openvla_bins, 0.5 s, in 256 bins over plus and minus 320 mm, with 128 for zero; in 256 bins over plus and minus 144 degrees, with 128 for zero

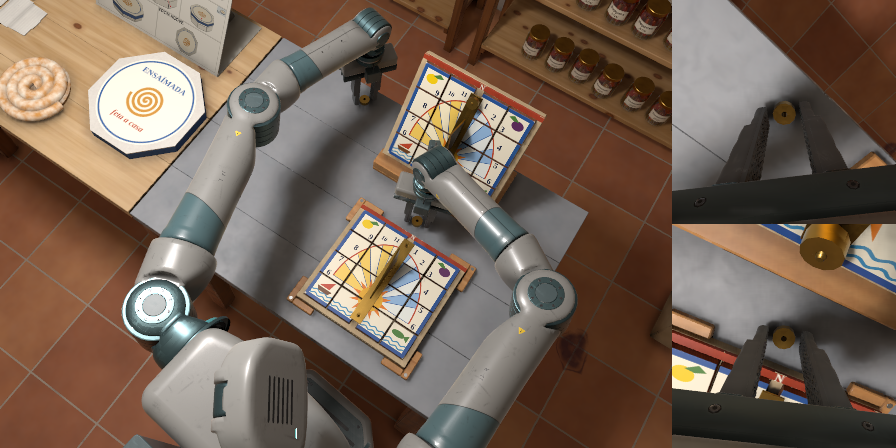R 191 -12 1498, -1 38 93, 95 30 -11, 36. L 72 -321 1623, -1 38 93, 96 -26 12, 35. Base. Camera 1407, 1 -38 -93

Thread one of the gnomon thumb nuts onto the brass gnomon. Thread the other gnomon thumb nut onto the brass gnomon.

128 129 130 128 128 128 28 128 129 130 128 128 128 29 128 128 128
